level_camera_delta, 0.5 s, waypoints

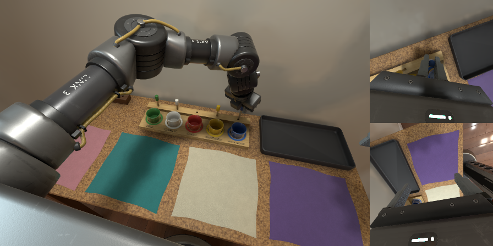R 413 354 171, 0 100 0, -26 0 -96, 110. L 221 496 477, 30 90 30, 70 0 -71, 14. Base. Head 16 51. Camera 1447, 0 78 63, 100 0 0

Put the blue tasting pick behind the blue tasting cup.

R500500500 L500518500500500500496 B500500500
